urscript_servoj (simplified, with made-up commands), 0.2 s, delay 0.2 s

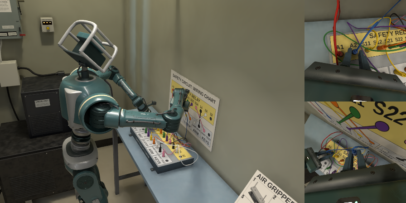R joints 84 22 -83 81 79 -61 14, 590 -1 1073, 34 41 -85, 71 -70 -5, 12. L joints 83 47 -115 113 35 -48 72, 491 161 924, 54 -18 -82, -33 -94 -1, 22. Torso joints 490. Base. Camera -130 -1184 1774, 37 83 -42, 92 -39 3
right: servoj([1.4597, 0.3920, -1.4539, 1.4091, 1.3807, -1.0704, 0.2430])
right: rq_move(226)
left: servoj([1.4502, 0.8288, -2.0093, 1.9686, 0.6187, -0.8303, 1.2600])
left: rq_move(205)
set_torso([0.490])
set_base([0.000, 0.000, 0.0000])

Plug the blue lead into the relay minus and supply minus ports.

right: servoj([1.4564, 0.1769, -1.5204, 1.3087, 1.2261, -1.0131, 0.4801])
right: rq_move(254)
left: servoj([1.5834, 0.9278, -1.9887, 2.0918, 0.8446, -0.8629, 1.1472])
set_torso([0.489])
set_base([0.000, 0.000, -0.0001])
